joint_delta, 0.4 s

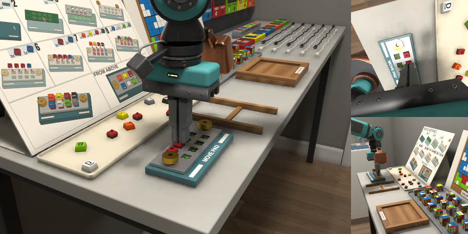R joints -54 6 106 0 68 118, 429 514 40, 0 0 -100, 89 45 0, 3. Camera 20 819 293, 74 -54 -40, -59 -81 -1

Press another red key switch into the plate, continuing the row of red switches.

R500500496500506500507
